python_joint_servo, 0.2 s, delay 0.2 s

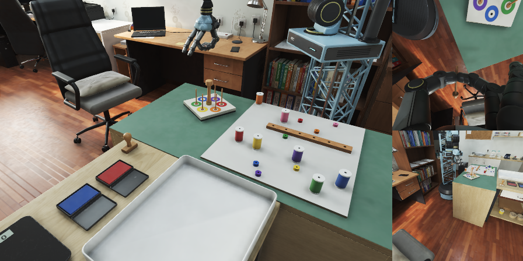R joints 11 27 4 113 -2 39 -28, 648 -82 995, 0 0 -100, 93 37 0, 0, tips 0 -12 158, 30 116 164, 0 6 161, -30 116 163. Torso joints 538. Base. Camera 910 1264 1390, -12 -82 -56, -99 16 -2
arm.servo_j([0.195, 0.478, 0.066, 1.979, -0.043, 0.684, -0.481])
arm.gripper.move(0.000)
arm.move_thumb(0.000, -0.012, 0.158)
arm.move_index(0.030, 0.116, 0.164)
arm.move_middle(0.000, 0.006, 0.161)
arm.move_ring(-0.030, 0.116, 0.163)
torso.move(0.538)
base.move(0.000, 0.000, 0.000)

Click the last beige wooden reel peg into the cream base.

arm.servo_j([0.200, 0.477, 0.067, 1.981, -0.041, 0.682, -0.486])
arm.move_thumb(0.000, -0.009, 0.156)
arm.move_middle(0.000, 0.000, 0.158)
base.move(0.000, 0.000, 0.084)
